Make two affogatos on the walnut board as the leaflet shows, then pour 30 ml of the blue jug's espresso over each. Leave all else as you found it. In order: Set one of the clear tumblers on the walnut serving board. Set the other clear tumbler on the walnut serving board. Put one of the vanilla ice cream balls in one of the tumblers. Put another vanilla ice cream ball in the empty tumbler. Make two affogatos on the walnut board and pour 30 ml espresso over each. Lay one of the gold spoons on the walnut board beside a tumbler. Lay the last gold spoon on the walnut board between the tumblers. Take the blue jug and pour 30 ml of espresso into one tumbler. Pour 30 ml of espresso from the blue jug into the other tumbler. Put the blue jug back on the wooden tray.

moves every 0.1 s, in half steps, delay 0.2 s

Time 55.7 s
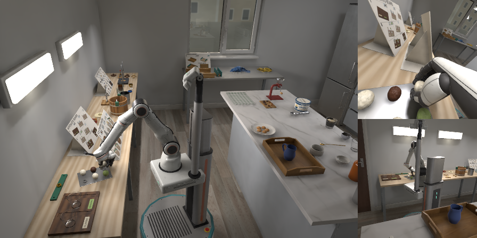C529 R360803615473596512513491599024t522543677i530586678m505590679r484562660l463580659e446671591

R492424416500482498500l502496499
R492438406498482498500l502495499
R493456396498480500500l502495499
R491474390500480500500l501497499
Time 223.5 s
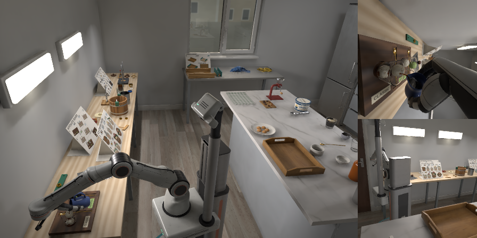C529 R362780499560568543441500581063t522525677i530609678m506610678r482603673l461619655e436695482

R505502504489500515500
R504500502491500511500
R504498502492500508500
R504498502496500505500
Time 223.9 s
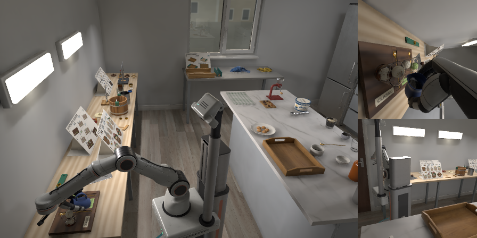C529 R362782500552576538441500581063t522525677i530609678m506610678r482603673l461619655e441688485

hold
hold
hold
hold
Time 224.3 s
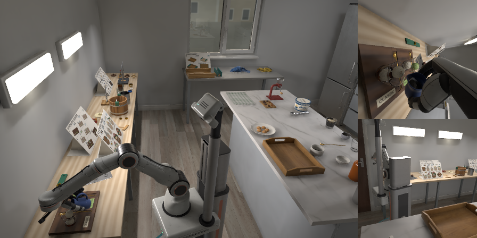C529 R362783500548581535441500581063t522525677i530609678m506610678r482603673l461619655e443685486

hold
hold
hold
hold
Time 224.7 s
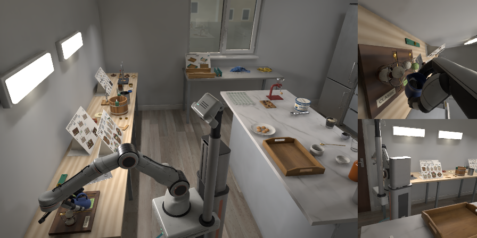C529 R362782500548581535441500581063t522525677i530609678m506610678r482603673l461619655e443685486

hold
hold
hold
hold
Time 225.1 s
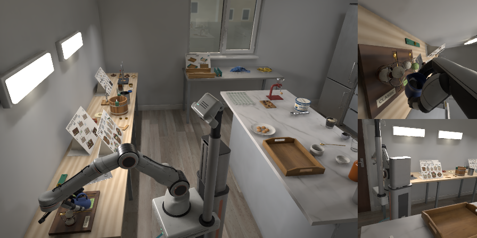C529 R362782500548581535441500581063t522525677i530609678m506610678r482603673l461619655e443685486

hold
hold
hold
hold
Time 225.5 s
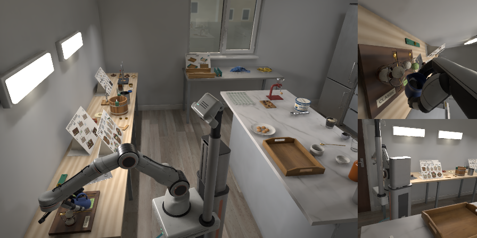C529 R362782500548581535441500581063t522525677i530609678m506610678r482603673l461619655e443685486

hold
hold
hold
hold
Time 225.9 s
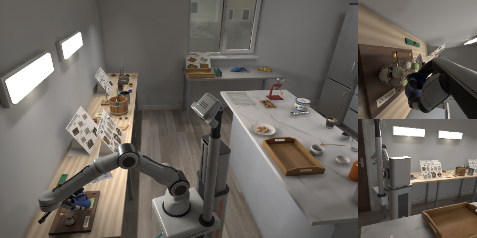C529 R362782500548581535441500581063t522525677i530609678m506610678r482603673l461619655e443685486

hold
hold
hold
hold
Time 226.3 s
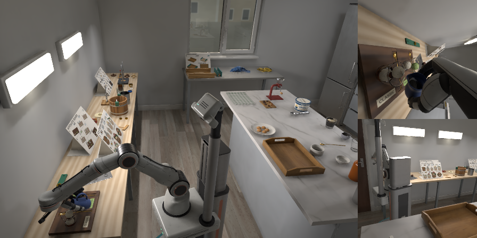C529 R362782500548581535441500581063t522525677i530609678m506610678r482603673l461619655e443685486

hold
hold
hold
hold
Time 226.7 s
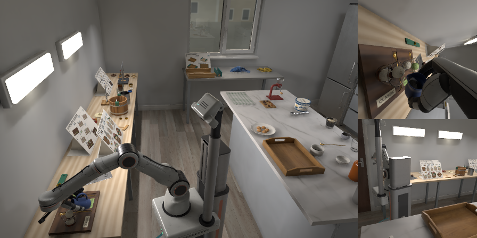C529 R362782500548581535441500581063t522525677i530609678m506610678r482603673l461619655e443685486

hold
hold
hold
hold
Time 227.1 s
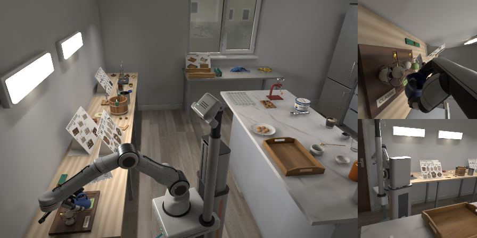C529 R362782500548581535441500581063t522525677i530609678m506610678r482603673l461619655e443685486

hold
hold
hold
hold
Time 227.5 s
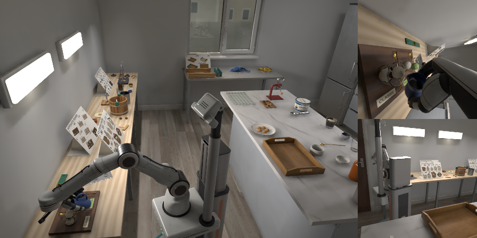C529 R362782500548581535441500581063t522525677i530609678m506610678r482603673l461619655e443685486

Rt499523496l500499500
hold
hold
hold
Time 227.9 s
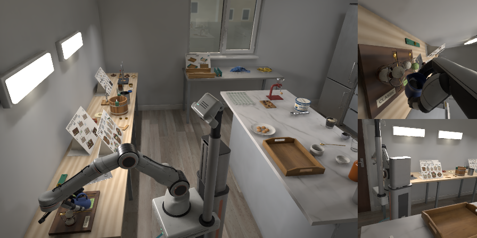C529 R362782500548581535441500581063t521525677i530609678m506610678r482603673l461618655e443685486

hold
hold
hold
hold
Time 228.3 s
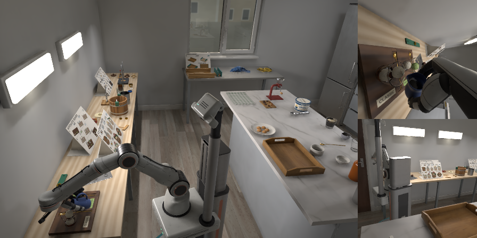C529 R362782500548581535441500581063t521525677i530609678m506610678r482603673l460618655e443685486

hold
hold
hold
hold
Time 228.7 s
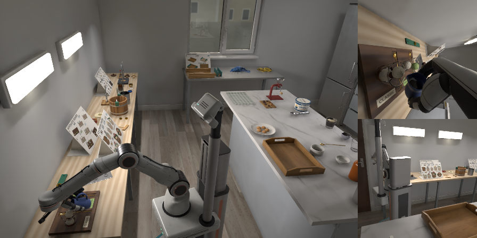C529 R362782500548581535441500581063t521525677i530609678m506610678r482603673l460618655e443685486

hold
hold
hold
hold
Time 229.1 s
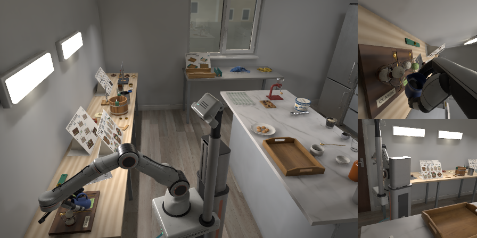C529 R362782500548581535441500581063t521525677i530609678m506610678r482603673l460618655e443685486

hold
hold
hold
hold
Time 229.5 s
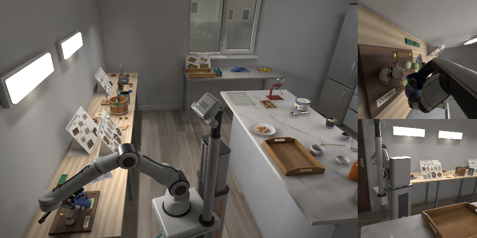C529 R362782500548581535441500581063t521525677i530609678m506610678r482603673l460618655e443685486

hold
hold
Rt501524496l501499500
hold
